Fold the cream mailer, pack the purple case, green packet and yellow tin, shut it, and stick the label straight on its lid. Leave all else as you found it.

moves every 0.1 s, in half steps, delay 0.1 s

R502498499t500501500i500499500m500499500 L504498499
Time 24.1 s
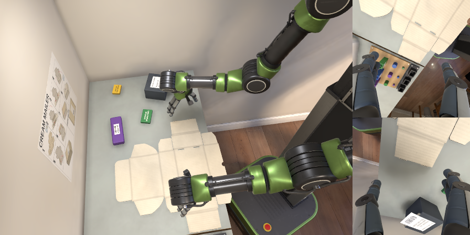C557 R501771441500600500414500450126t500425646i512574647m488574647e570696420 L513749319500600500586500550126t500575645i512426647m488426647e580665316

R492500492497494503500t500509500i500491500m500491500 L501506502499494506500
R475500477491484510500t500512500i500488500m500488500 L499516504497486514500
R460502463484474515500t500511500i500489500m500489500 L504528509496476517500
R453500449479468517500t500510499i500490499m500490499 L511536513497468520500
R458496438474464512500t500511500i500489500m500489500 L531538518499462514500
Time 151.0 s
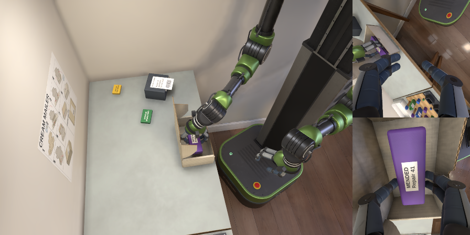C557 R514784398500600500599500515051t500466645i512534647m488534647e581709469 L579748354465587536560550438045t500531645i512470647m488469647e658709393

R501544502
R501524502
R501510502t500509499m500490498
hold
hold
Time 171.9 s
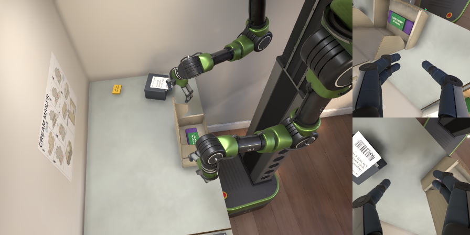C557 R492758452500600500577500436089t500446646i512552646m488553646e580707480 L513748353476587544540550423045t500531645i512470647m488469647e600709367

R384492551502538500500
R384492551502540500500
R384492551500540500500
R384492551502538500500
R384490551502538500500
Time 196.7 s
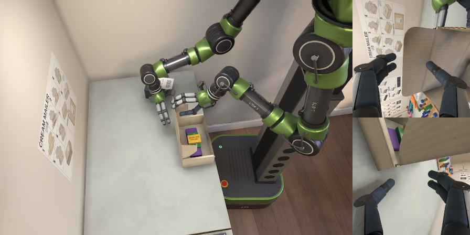C557 R482773422532556423492421439069t500456645i512543646m488543646e541697475 L496728406409539487539592506062t500540645i512461647m488461647e607706360

hold
R502498500
L504498501
L506498501
hold
R502498500
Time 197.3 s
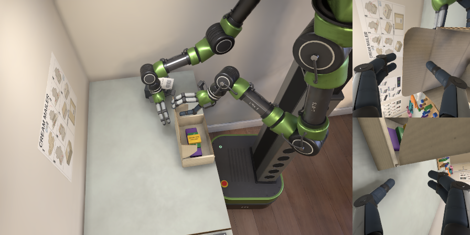C557 R482773422531556423493421439069t500456645i512543646m488543646e541697475 L496728407409539487539592506062t500540645i512461647m488461647e607706360

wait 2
R508498492 L496502499500500498500t500495500i500505500m500505500
R517498482 L492506498501500496500
R523498465500502498500 L492516498500500492500t500495500i500505500m500505500
R526500453501502496500 L496524499501500490500t500495500i500505500m500506500
R524500453501504494500 L502524500t500495500i500505500m500506500
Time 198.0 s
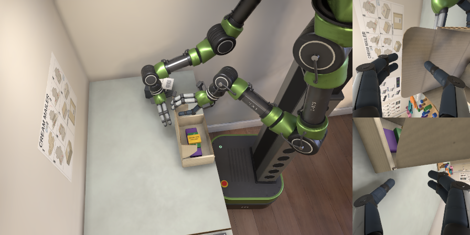C557 R484773418531556423492421439069t500456645i512543646m488543646e543698473 L495730406410542487541591506053t500535645i512465647m488465647e606707362

R522500460501504494500 L504518501501500494500t500495500i500505500m500506499
R517498475501504496500 L506508501501500496500t500495500i500505500m500506499
R514498487501502496500 L508500502t500495500i500505500m500506500
R509500496500502498500 L510496502t500495500i500505500
L510494502t500495500i500505500m500505500
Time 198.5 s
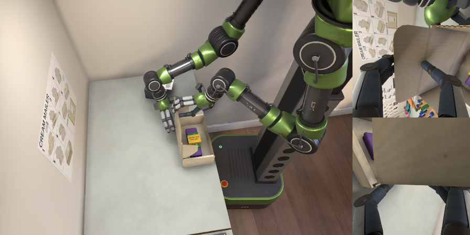C557 R488773411532556423488422438069t500456645i512543646m488543646e544698471 L496733406412545487545589507038t500528645i512473647m488474647e606707362

L508494502t500495500i500505500m500506500
L508492502500500502500t500495500i500505500m500506500
R500498502500502498500 L508492502499500504500t500495500i500505500m500505500
L508492502t500495500i500505500m500500499
L508492502499500506500t500495500i500506500m500499500
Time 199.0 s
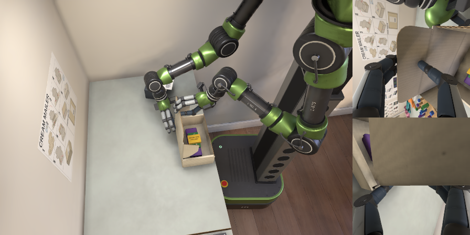C557 R488774411531556423487422438069t500456645i512543646m488543646e544698471 L497732407412545487544589506026t500522645i512479647m488479647e606707361

R502498500502500499500 L508492502t500495499i500504499m500505499
L510494502500500508500t500483493i500513495m500515496
R502500500 L514496501499500512500t500473486i500521491m500523491
R502500500500502498500 L516500502499500514500t500472484i500522490m500522490
L518504502498500518500t500476487i500520491m500521491
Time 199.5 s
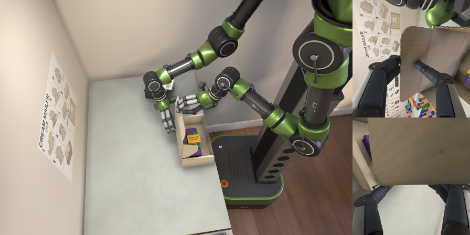C557 R488774412532556424486423438069t500456645i512543646m488543646e544698471 L499730407409540487540592506005t500511641i512488645m488488645e608706358

L520512503496500526500t500480490i500519491
L526522504496498534500t500485493i500520490m500521490
R504498501500498502500t500499501 L534532504494500540500t500487495i500521489m500522489
R504498501499498504500 L540540506494500542500t500489495i500522488m500523488
R506498501497496505500 L542548506494500540500t500487495i500523488m500524488
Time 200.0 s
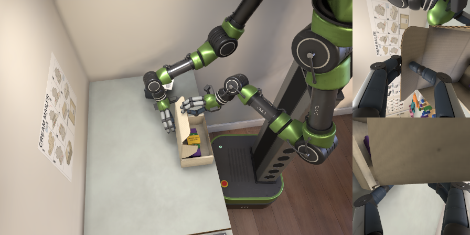C557 R488773411531556423486423438070t500456646i512543646m488543646e544698471 L504733408403520485520598503000t500504639i512489645m488489645e609703347

R508498502496496507500 L540548506495500536500
R508498502495496511500 L537544507497502530500
R508498502495496513500 L533536506498502524500
R508498502 L524524504t500485492i500519490m500520489
Rt500500499 L514512503499500506500
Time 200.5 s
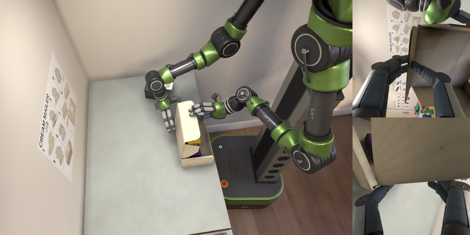C557 R489773412530556423493421440070t500456646i512543646m488543646e548701473 L511741409401496486496600500000t500505641i512492644m488492644e602702342

hold
hold
hold
R501498502500502502500 L500514500500502500500t500492496i500510495m500510495
R501498502499502504500 L504528499500504498500t500499500i500501500m500501500
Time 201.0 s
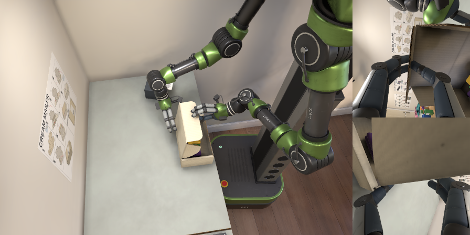C557 R489773412529556423494420440070t500456645i512543646m488543646e549701473 L512742409401494486494600499000t500505641i512492644m488492644e601702341

R503498503496500509500 L518540501500504494500t500502500i500499500m500499500
R507498504494496515500 L538548503501502490500t500503500i500498500m500498500
R512496503492492523500 L556552506501500486500t500504500i500498500m500498500
R514496503491488529500 L568554507500500484500t500510502i500493500m500493500
R517498504489486536500 L574558508502498478500t500519503i500483500m500483500
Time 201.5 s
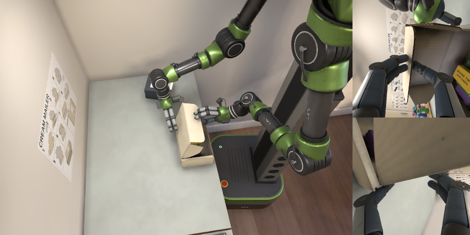C557 R490773412525556421504418443070t500456645i512543646m488543646e555704475 L519751409401499488499600501007t500509641i512485646m488485646e596702339

R519500507488484540500 L576562509503498470500t500518503i500482500m500482500
R521500507489482543500 L568564509503498466500t500514503i500484500m500484500
R521500507489480543500 L556562506503500464500i500491500m500491500
R517502504490482539500 L540556504504500460500t500504501
R516502504492486531500 L524550502505500454500m500501500
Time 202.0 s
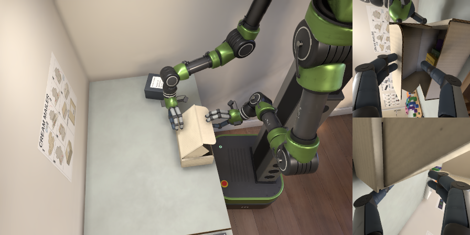C557 R494773413519556420535420452070t500456645i512543646m488543646e569708480 L533764411403521488521598503051t500530646i512461646m488461646e589702338

R510502502495492519500 L504536499505500454500i500503500m500503500
R506500501498496510500 L488524499506500458500i500505500m500505500
L478512498505500470500i500507500m500507500
L476506498502500482500i500507500m500507500
Rt500501501 L482502498i500506501m500507501
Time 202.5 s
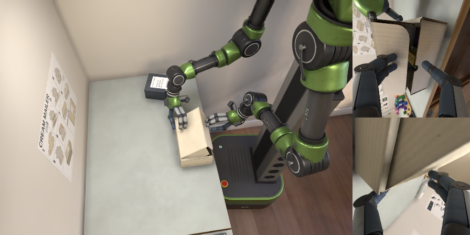C557 R495773414517556419547423457070t500455645i512543646m488543646e572709481 L533771411413548489547588506049t500531646i512465646m488465646e599701339

Li500505501m500506501
Li500504501
hold
Lm500501500
hold
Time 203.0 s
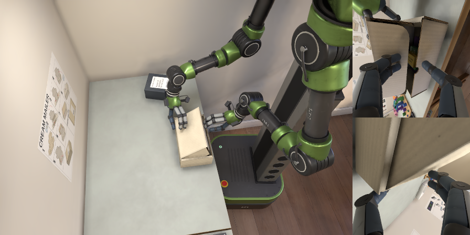C557 R495773414517556419547423456070t500456646i512543646m488543646e572709481 L531771411414550489549587506043t500531646i512471647m488472647e601701340

R504500501499498504500 L500504500m500499500
R504502501497496512500 L502512499i500499500
R506504501496496516500 L506522500500502500500
R506508501496496516500 L513528499i500498500m500499500
R507510504497496514500 L516530500m500498500
R505512503499496512500 L518528501
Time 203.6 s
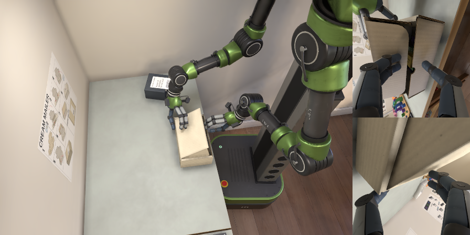C557 R495774414514556418554426459070t500456646i512544646m488543646e575709482 L533775411414550490549587506043t500531646i512471646m488471646e599702340

R507514504499496512500i500498500 L528526503i500498501m500498500
R507516504499494512500 L544520505m500498500
R509518504499494512500i500495501 L556510508i500499500m500499500
R507516504499492512500i500493501 L558494508
R507518504499492512500 L550484506
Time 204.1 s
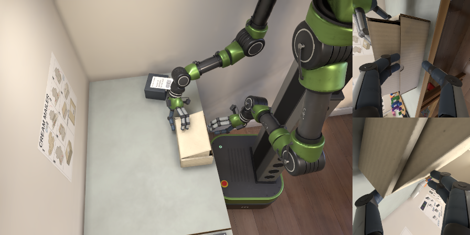C557 R496777414513556418561430462072t500456646i512548647m488543646e577709483 L541779412414550490549587506045t500531646i512469647m488469646e591702338

R505522503499492512500i500491500 L536480505
R505522503i500491500 L520484503
Ri500491499
Ri500491499 L504496501
Ri500491499
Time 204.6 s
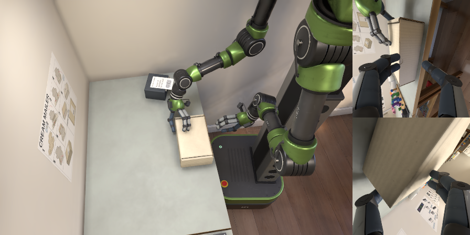C557 R497780414513556418566434465071t500456646i512545647m488543646e577709483 L547777412414550490550587506045t500531646i512469647m488469646e586701337

Ri500491499
Ri500490499
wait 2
L500500502
Ri500490499
hold
Ri500489499
L501500502
Ri500489500
Ri500488500
R499500504t500504499i500494500m500496500 L499498504t500495500i500504500m500504500
R497486505t500511499i500498500m500488500 L491488520499502504500i500505500m500505500
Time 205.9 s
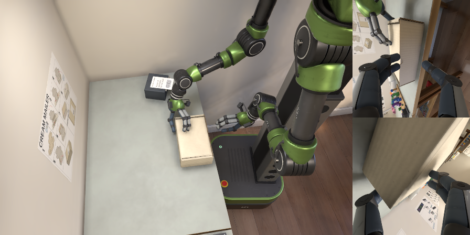C557 R497780414513556418566433465069t500457646i512544647m488542646e577709483 L546777413414550490550587506044t500530646i512469647m488470646e587702337

R492470508t500512500i500499500m500488500 L480476540500504508500i500505500
R481446520t500512500m500488500 L464474567499508514500t500497499m500502500
R474430530t500497500i500501500m500488500 L453480589498512518500t500492498i500506499m500505499
R475420535505502495500t500493500m500488500 L445488602499512520500t500499500i500501500m500501500
R480420530512504486500t500507499i500495500m500497499 L442496607499514520500t500502500
